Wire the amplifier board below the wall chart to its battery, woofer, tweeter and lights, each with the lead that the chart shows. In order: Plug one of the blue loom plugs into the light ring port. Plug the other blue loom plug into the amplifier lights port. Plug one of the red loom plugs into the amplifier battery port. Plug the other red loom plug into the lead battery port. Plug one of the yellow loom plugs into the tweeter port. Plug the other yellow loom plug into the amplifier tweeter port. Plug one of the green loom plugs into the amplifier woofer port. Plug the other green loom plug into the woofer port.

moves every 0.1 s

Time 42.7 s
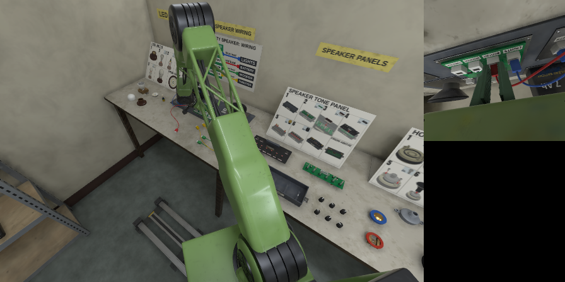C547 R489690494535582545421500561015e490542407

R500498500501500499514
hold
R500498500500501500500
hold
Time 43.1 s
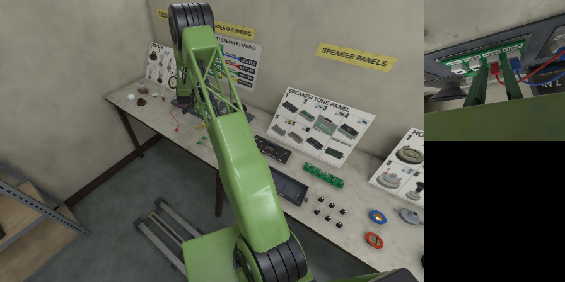C547 R488690494536582545421500561029e489541407

R500501500500500500500
hold
R498496498
R495487494
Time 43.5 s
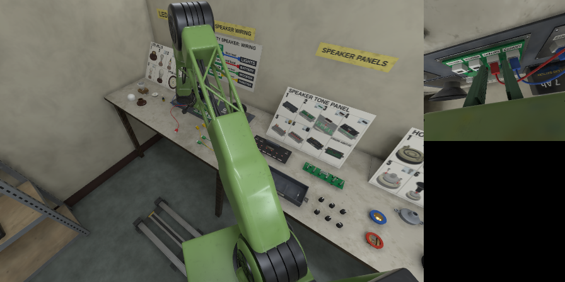C547 R488688494536582546421500561029e489541406

R491480490498499501500
R487476486495497504500
R486478486491495506500
R488483487489494507500
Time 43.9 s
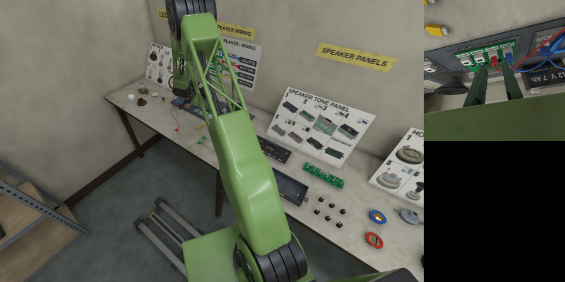C547 R482679488528588539418501557029e490532400

R489489490489494507500
R489490490489494507500
R489490489488494507500
R489491489487493507500
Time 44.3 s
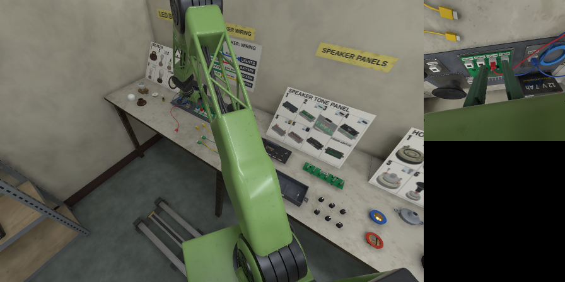C547 R478675484517595528413501550029e494526397

R488492488487493507500
R486492487486493508500
R484493486485493508500
R483494485484492507500
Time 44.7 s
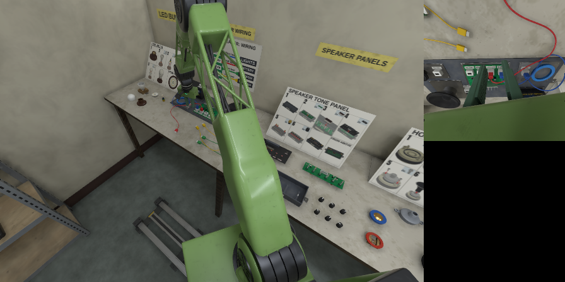C547 R472671478504600509408501540029e497525397

R482496484484492506500
R483498485484492506500
R483500485484492505500
R484503485483493505500
